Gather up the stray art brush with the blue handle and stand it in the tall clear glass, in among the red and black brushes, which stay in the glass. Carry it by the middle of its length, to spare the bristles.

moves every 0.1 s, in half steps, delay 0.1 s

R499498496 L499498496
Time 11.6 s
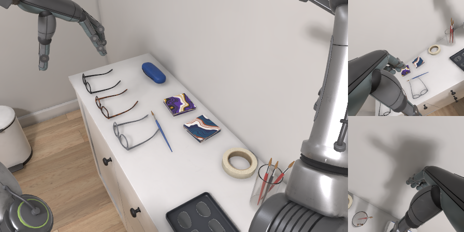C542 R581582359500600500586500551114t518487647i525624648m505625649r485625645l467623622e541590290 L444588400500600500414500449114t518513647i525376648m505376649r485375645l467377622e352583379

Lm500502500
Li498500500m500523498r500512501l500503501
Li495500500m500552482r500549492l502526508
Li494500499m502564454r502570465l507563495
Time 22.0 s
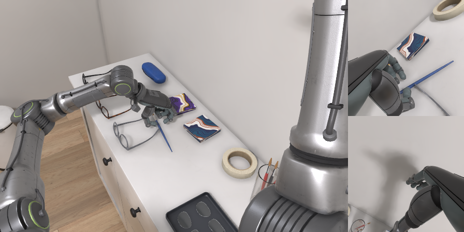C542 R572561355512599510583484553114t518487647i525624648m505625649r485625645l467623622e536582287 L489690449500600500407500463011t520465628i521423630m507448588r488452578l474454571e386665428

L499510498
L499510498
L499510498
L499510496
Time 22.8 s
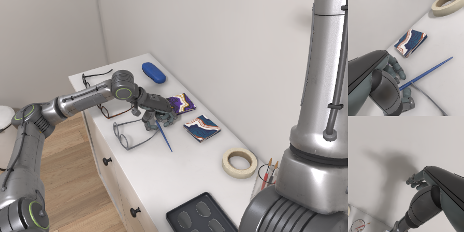C542 R572562355512599510583484553114t518487647i525624648m505625649r485625645l467623622e536582287 L489695449500600500407500463011t520465628i521423630m507448588r488452578l474454571e386668428

L500510497
L499498498
hold
L499496498i499500501
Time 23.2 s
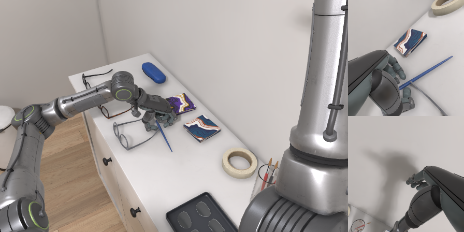C542 R572561355512599510583484553114t518487647i525624648m505625649r485625645l467623622e536582287 L489695449500600500407500463011t520465628i521423629m507448588r488452578l474454571e386669427

hold
hold
Li499499501
hold
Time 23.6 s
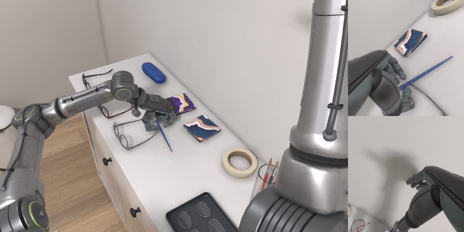C542 R572562355512599510583484553114t518487647i525624648m505625649r485625645l467623622e536582287 L489695449500600500407500463011t520465628i521423629m507448588r488452578l474454571e386669427

L499500498
Li500501501
L499502498t500496500i500504501
Lt500495500i500505500
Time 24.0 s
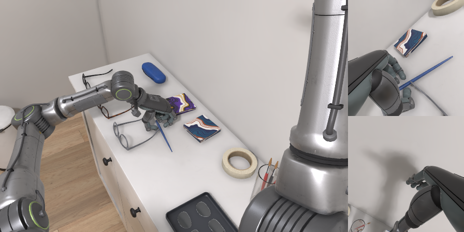C542 R572561355512599510583484553114t518487647i525624648m505625649r485625645l467623622e536582287 L489695449500600500407500463011t520465628i521424630m507448588r488452578l474454571e385669427

Li500505500
Li500505500
Li500505501
Lt500499500
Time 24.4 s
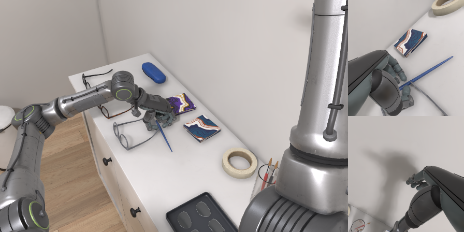C542 R572562355512599510583484553114t518487647i525624648m505625649r485625645l467623622e536582287 L490695449500600500407500463003t520460628i521429629m507448588r488452578l474454571e385669427

Lt500497500i500504501
Lt500496500i500505500
Lt500496500
Lt500496500i500505501
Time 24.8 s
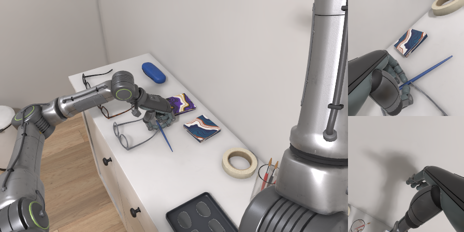C542 R572562355512599510583484553114t518487647i525624648m505625649r485625645l467623622e536582287 L490695449500600500407500463000t520457628i522434629m507448588r488452578l474454571e386669427

Lt500499499i500501500
Lt501497498i501503498m500500497r500499497l501500498
Lt501496497m500500496r500500496l501499497
Lt501495498i501504498
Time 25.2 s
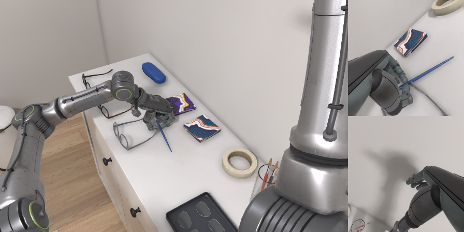C542 R572562355512599510583484553114t518487647i525624648m505625649r485625645l467623622e536582287 L489695449500600500407500463000t521456628i522435629m507448586r488452577l475453570e386669427

Lm500500496r500500497l501499497
Lm500500496r500500497l501500497
Lm500500496r500500497l500500497
Lm500500496r500499497l500500497
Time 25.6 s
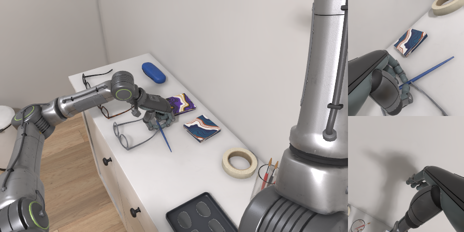C542 R572561355512599510583484553114t518487647i525624648m505625649r485625645l467623622e536582287 L489695449500600500407500463000t521456628i523435629m507448581r488452573l475453566e385669427

Lm500500496r500499497l500500497
hold
R499494496 L499496496m500499497r499499497l500499498
R499486496e497486502 L499486496e504496499
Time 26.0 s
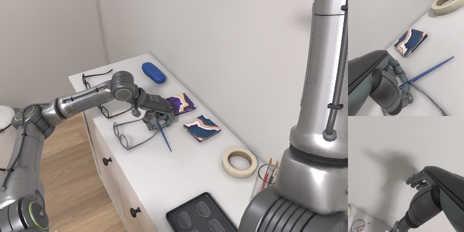C542 R572561355512599510583484553114t518487647i525624648m505625649r485625645l467623622e536582287 L489695449500600500407500463000t521456628i523435629m508448577r489451570l475453563e385669427

R499474496e497474502 L499474496e504484499
R498460494e500462503 L499458498m500499499r500498498l500499499e504468499
R498450494e494450502 L499448498e506460501
R498438497e485434496 L499436498e506450501
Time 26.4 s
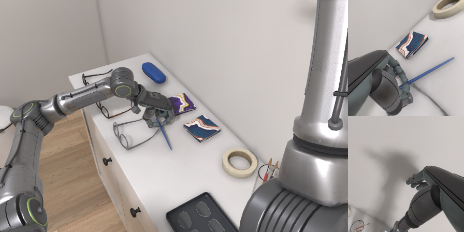C542 R572557355512599510583484553114t518487647i525624648m505625649r485625645l467623622e536578287 L489691449500600500407500463000t521456628i523435629m508447575r488450567l474451561e385665427

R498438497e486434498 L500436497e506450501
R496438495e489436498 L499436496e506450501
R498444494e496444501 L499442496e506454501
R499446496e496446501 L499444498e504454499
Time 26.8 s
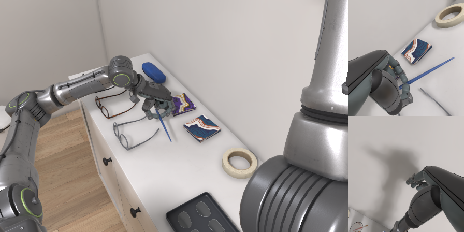C542 R572546355512599510583484553114t518487647i525624648m505625649r485625645l467623622e534567287 L489680449500600500407500463000t521456628i523435629m508446575r488449567l474451561e386655428

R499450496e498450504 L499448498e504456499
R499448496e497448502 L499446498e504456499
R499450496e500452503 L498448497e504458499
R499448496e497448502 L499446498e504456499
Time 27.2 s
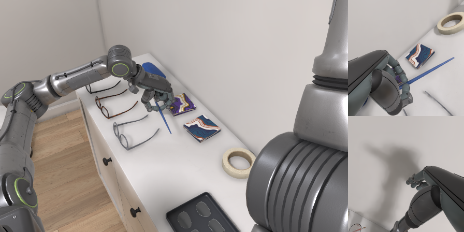C542 R572537355512599510583484553114t518487647i525624648m505625649r485625645l467623622e535558287 L489671449500600500407500463000t521456628i523435629m508446575r488449567l474451561e386646428

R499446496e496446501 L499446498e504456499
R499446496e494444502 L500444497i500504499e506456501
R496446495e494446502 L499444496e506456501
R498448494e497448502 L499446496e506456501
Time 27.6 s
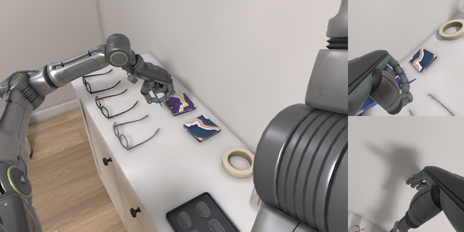C542 R572528355512599510583484553114t518487647i525624648m505625649r485625645l467623622e534549286 L489662449500600500407500463000t521454627i523437629m508446575r488449567l474451561e386637428

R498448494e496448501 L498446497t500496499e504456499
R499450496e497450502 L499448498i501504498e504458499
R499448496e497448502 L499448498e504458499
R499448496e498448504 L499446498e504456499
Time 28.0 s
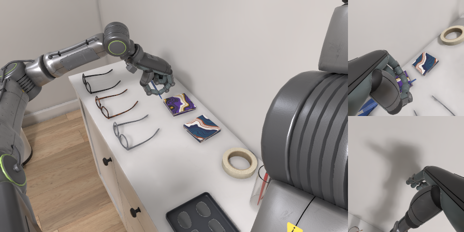C542 R572519355512599510583484553114t518487647i525624648m505625649r485625645l467623622e534540286 L489653449500600500407500463000t521454628i523438630m508447574r488449567l474451561e386628428

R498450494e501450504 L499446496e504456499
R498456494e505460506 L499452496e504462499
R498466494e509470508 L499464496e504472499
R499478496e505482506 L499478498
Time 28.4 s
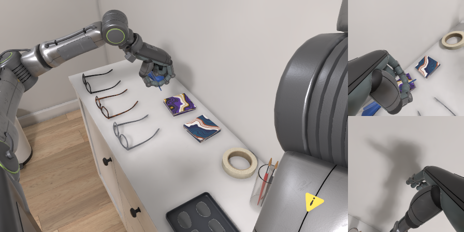C542 R572511355512599510583484553114t518487647i525624648m505625649r485625645l467623622e535532287 L489645449500600500407500463000t521454628i523437630m508447574r488449567l474451561e385619428

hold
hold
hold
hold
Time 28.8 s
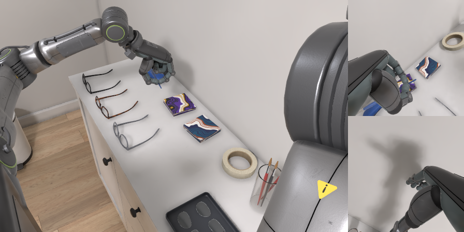C542 R572509356512599510583484553114t518487647i525624648m505625649r485625645l467623622e537530288 L489643449500600500407500463000t521454628i523437630m508447574r488449567l474451561e385617427

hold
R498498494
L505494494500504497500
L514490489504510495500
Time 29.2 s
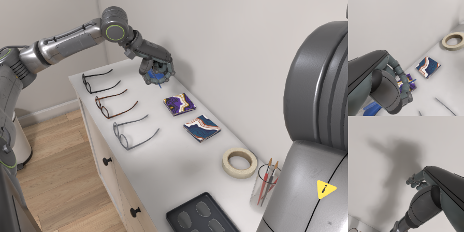C542 R572509355512599510583484553114t518487647i525624648m505625649r485625645l467623622e537530287 L489643449500600500407500463000t521454628i523437630m508447574r488449567l474451561e385616427

L527486483506520491500
L538480477508530487500
L546476471510536483500
L551474468511540482500
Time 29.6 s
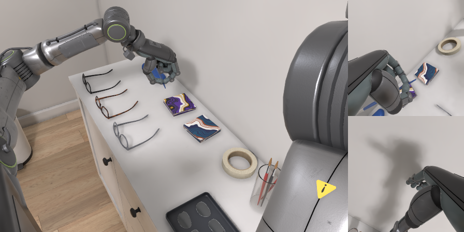C542 R572509355512599510583484553114t518487647i525624648m505625649r485625645l467623622e537529287 L495641447506600503403506476000t521454628i523437630m508447574r488449567l474451561e387618428

L554474465513542481500
L553474464512542479500
L552476462513540478500
L550476463513540478500
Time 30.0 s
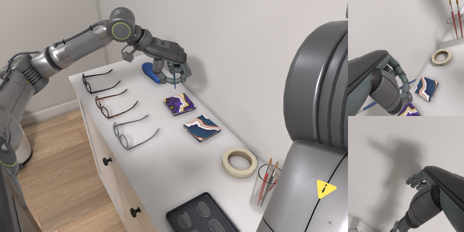C542 R572509355512599510583484553114t518487647i525624648m505625649r485625645l467623622e537529287 L505637441519598507402518501000t521454628i523437630m508447574r488449567l474451561e392622428

L549476462513540478500
L549476462513540478500
L548476460514540475500
L548476460514538475500
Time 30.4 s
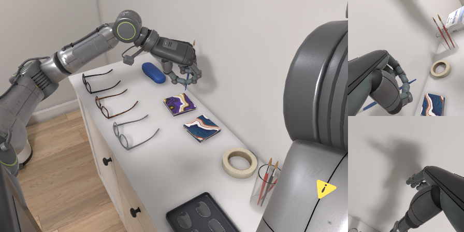C542 R572509355512599510583484553114t518487647i525624648m505625649r485625645l467623622e537529287 L514633435533594509408530527000t521454628i523437630m508447574r488449567l474451561e398627428

L546476458515538474500
L546476458515538474500
L545478457514536472500
L545478457514536472500
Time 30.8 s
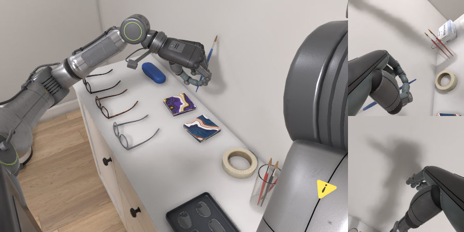C542 R572509355512599510583484553114t518487647i525624648m505625649r485625645l467623622e536529287 L523629428549587508423540550000t521454628i523437630m508447574r488449567l474451561e405632428

L544480455514536472500
L542480456516536471500
L541480455516534471500
L541480455515534469500
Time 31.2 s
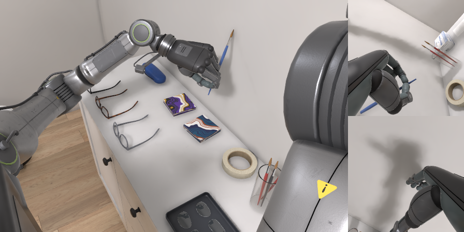C542 R572509355512599510583484553114t518487647i525624648m505625649r485625645l467623622e536529287 L532625421565576503443546568000t521454628i523438630m508447574r488449567l474451561e414638426

L540480453515534469500
L538480454515534469500
L536480454516532468500
L534480452515532467500
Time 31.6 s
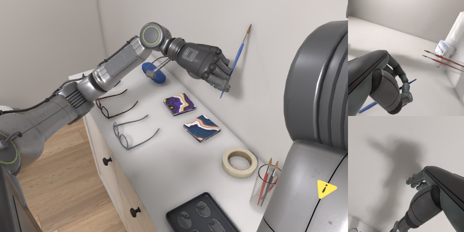C542 R572509355512599510583484553114t518487647i525624648m505625649r485625645l467623622e536529287 L539622413577563494467547582000t521454628i523438630m508447574r488449567l474451561e423643424

L534482452515532467500
L534484452512530466500
L534484452512530466500
L533484451512530466500
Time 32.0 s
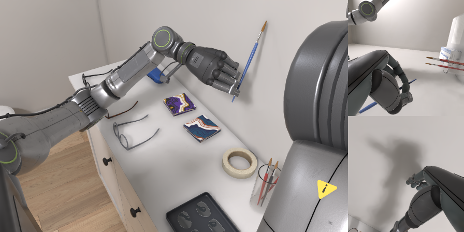C542 R572509355512599510583484553114t518487647i525624648m505625649r485625645l467623622e536529287 L546618405587547483493544590000t521454628i523438630m508447574r488449567l474451561e433648420

L532484452514530465500
L530486450514528465500
L530488450513528463500i501505497
L530488450513528463500
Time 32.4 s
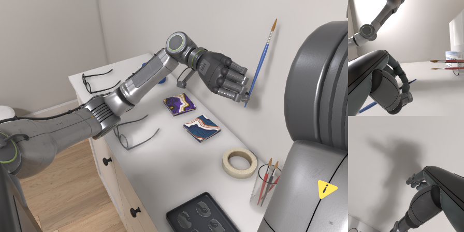C542 R572509355512599510583484553114t518487647i525624648m505625649r485625645l467623622e536529288 L552616396591530471518535592000t521454628i523438630m508447574r488449567l474451561e444651416

L529490449511528464500
L529492449510528463500
L528496447510526463500
L527498445510526463500
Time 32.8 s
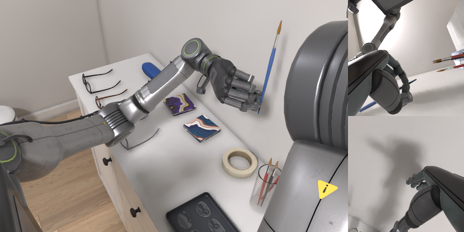C542 R572509355512599510583484553114t518487647i525624648m505625649r485625645l467623622e536529288 L557613387589511457540523589000t521454628i523438630m508447574r488449567l474451561e455654410

L527504443510526463500
L528512440507524462500
L529520441505522466500
L524526445503518473500
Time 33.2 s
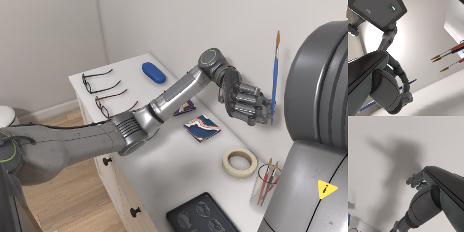C542 R572509355512599510583484553114t518487647i525624648m505625649r485625645l467623622e536529288 L561614377582494444557508582000t521454628i523438630m508447574r488449567l474451561e466656403

L516524458503512483500
L507514475501506492500
hold
hold
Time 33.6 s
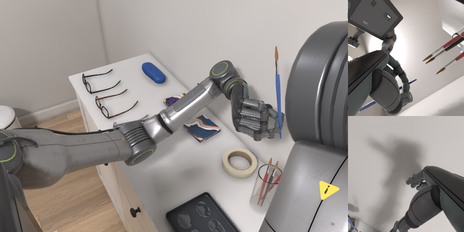C542 R572509355512599510583484553114t518487647i525624648m505625649r485625645l467623622e536529288 L564618370577486438563501578000t521454628i523438630m508447574r488449567l474451561e472659397

hold
L500498497
L496498501502500503500
L490500507506498511500
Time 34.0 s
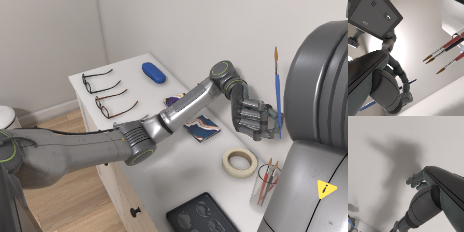C542 R572509355512599510583484553114t518487647i525624648m505625649r485625645l467623622e536529288 L564618370577486438563501578000t521454628i523438630m508447574r488449567l474451561e472659396

L480502517508494521500
L471504524508490531500
L463506527508488538500
L459510528509488543500
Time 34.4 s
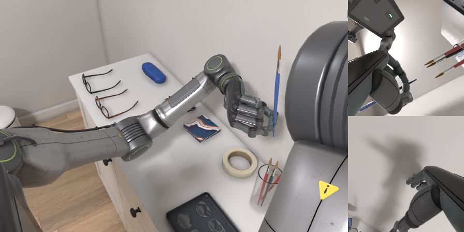C542 R572509355512599510583484553114t518487647i525624648m505625649r485625645l467623622e536529288 L561619374580499441559506580000t521454628i523438630m508447574r488449567l474451561e469658400

L455516526509486543500t501497499
L452520523509486543500
L451526518508484544500
L452526516508482544500
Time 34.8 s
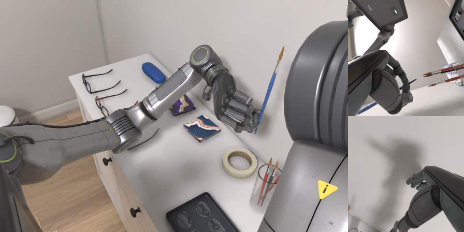C542 R572509355512599510583484553114t518487647i525624648m505625649r485625645l467623622e536529288 L553624379582524448550515585000t521454628i523438630m508447574r488449567l474451561e461656406

L451528514506482542500
L449532512506480542500
L447534509505480544500
L447536509505480544500
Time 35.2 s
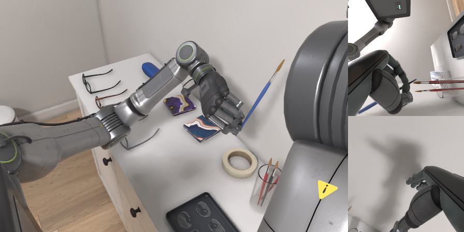C542 R572509355512599510583484553114t518487647i525624648m505625649r485625645l467623622e536529288 L545630383578547459534523591000t521454628i523438630m508447574r488449567l474451561e452656410

L448538506504478542500
L448540506504478542500
L448542504502476540500
L448542504502476540500
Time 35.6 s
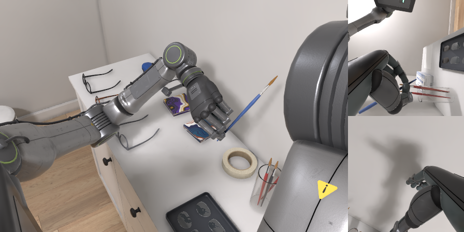C542 R572509355512599510583484553114t518487647i525624648m505625649r485625645l467623622e536529287 L535638385568567471515527595000t521454628i523438630m508447574r488449567l474451561e443657413

L450544502502474540500
L451546504502474540500
L452546503502474540500
L451548501501474539500
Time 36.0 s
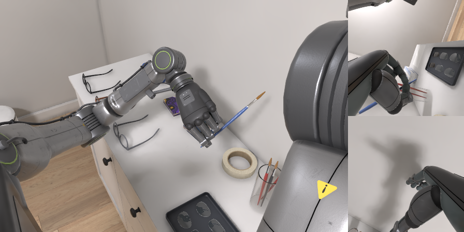C542 R572509355512599510583484553114t518487647i525624648m505625649r485625645l467623622e536529288 L526647387554582481493526596000t521454628i523438630m508447574r488449567l474451561e435658414

L451548501501472539500
L450548502501470539500
L450548502501470539500
L451550501503470538500
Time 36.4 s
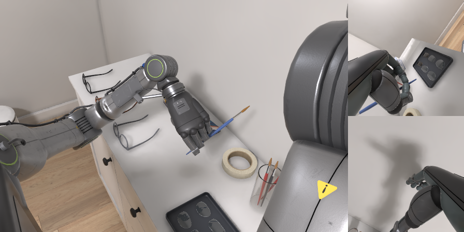C542 R572509355512599510583484553114t518487647i525624648m505625649r485625645l467623622e536529287 L516657388535593490471521593000t521454628i523438630m508447574r488449567l474451561e429661413

L451552501502470536500
L451554501502470536500
L451558501501470534500
L453562500501472534500
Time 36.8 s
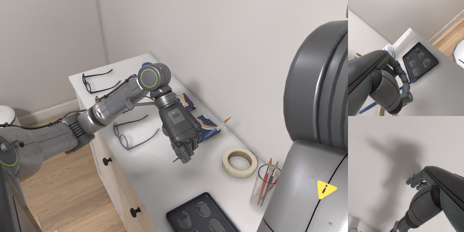C542 R572509355512599510583484553114t518487647i525624648m505625649r485625645l467623622e536529287 L507667389515599495450512586000t521454628i523438630m508447574r488449567l474451561e423664411

L459562498501474532500
L466558498499478526500
L476544495500486517500
L488524497
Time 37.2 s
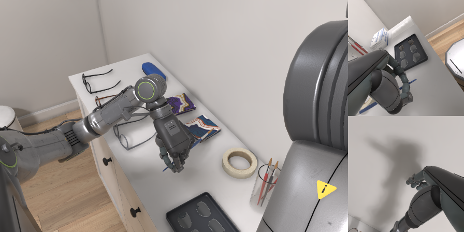C542 R572509355512599510583484553114t518487647i525624648m505625649r485625645l467623622e536529287 L499678390498600496436502577000t521454628i523438630m508447574r488449567l474451561e418669407

L495508496
hold
hold
L499496498501498502500
